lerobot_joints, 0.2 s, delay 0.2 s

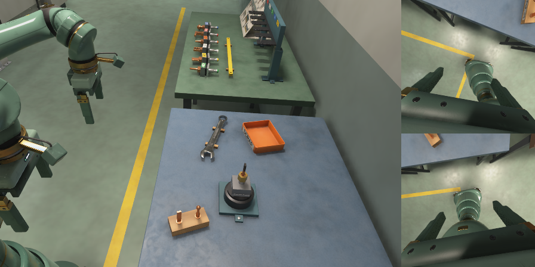R joints 113 28 -88 121 -107 111 -123, 340 -75 292, 0 0 -100, 0 -100 0, 110. L joints 98 62 -78 126 143 -125 109, 369 261 258, 0 0 -100, 0 -100 0, 110. Torso joints 377. Base. Camera 613 -408 740, 7 75 -65, 100 -5 5
{"right_j1.pos": 112.9, "right_j2.pos": 28.2, "right_j3.pos": -87.6, "right_j4.pos": 120.6, "right_j5.pos": -107.3, "right_j6.pos": 111.2, "right_j7.pos": -123.2, "right_grip.pos": 100, "left_j1.pos": 97.7, "left_j2.pos": 62.4, "left_j3.pos": -78.4, "left_j4.pos": 126.2, "left_j5.pos": 143.0, "left_j6.pos": -125.0, "left_j7.pos": 108.7, "left_grip.pos": 100, "t1.pos": 376.5, "forward.pos": 0.0, "left.pos": 0.0, "turn_left.pos": 0.0}

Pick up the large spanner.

{"right_j1.pos": 112.9, "right_j2.pos": 28.0, "right_j3.pos": -87.6, "right_j4.pos": 120.5, "right_j5.pos": -107.2, "right_j6.pos": 111.3, "right_j7.pos": -123.2, "right_grip.pos": 100, "left_j1.pos": 97.6, "left_j2.pos": 62.6, "left_j3.pos": -78.3, "left_j4.pos": 126.1, "left_j5.pos": 143.0, "left_j6.pos": -125.0, "left_j7.pos": 108.4, "left_grip.pos": 100, "t1.pos": 376.5, "forward.pos": 30.9, "left.pos": 33.4, "turn_left.pos": 0.3}
